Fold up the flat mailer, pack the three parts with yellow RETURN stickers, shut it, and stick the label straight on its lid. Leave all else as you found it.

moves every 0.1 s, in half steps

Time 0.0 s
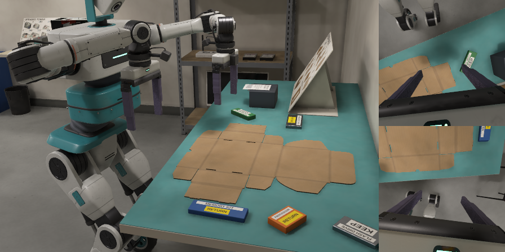C522 R461610531500600500449500414128e398553492 L529619604500600500551500586128e521557679

hold
hold
R500502500e500496500 L500502500e500496500
Re500490498 Le502490500
Re498484498 Le502486502
Re498482498 Le502482502
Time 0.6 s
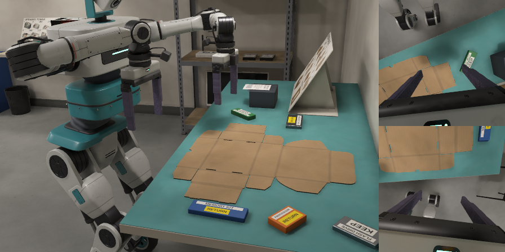C522 R461610531500600500449500414128e398551492 L529619604500600500550500586128e521555679

Re498482496 Le502482502
Re500476496 Le502478502
Re500476498 Le502478500
Re500478498 Le502480500
R500500500e500482498 L500500500e500482500
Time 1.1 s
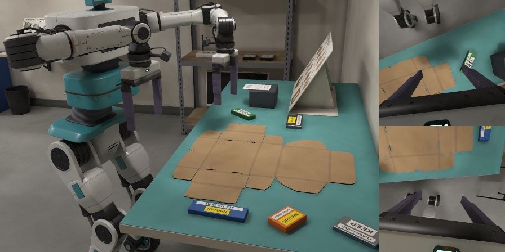C522 R461610531500600500449500414128e398545491 L529619604500600500550500586128e522550679

Re500484498 Le500484500
R500498500 L500498500
hold
hold
R500498500
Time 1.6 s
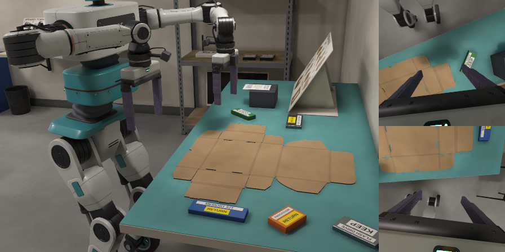C522 R461610531500600500449500414128e398543491 L529619604500600500550500586128e522548679

hold
hold
B501500501
B509500506
B524500516
B539501526
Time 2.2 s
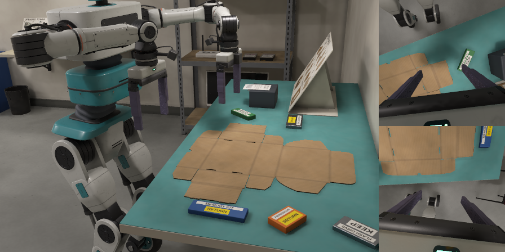C522 R469609530501600500452500412128e404543488 L535618605500600500548500588128e524548679

L506506500 B548502533
R504502500 B550502534
B545501530
L498498500 B533500522
B516500511
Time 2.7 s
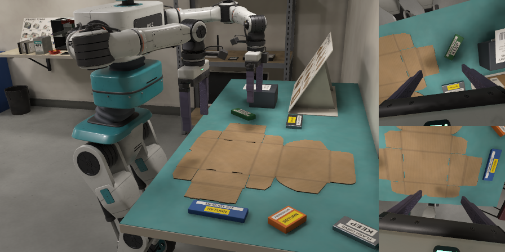C522 R501610526499600500462500408128e441543478 L557619609499600500538500592128e539548682

L496496500
R494496502
hold
hold
hold
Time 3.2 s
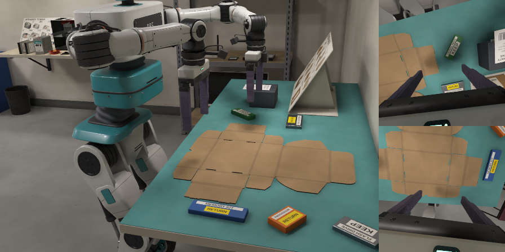C522 R500610527500600500462500408128e442543478 L556619609500600500538500592128e539548682

hold
R534540493500498500472 L457514471498498500472
R572580486500494500500 L417530444498496500500
R584596482500492500500 L402538432498496502500
R580596484500494500500 L402536432496496502500
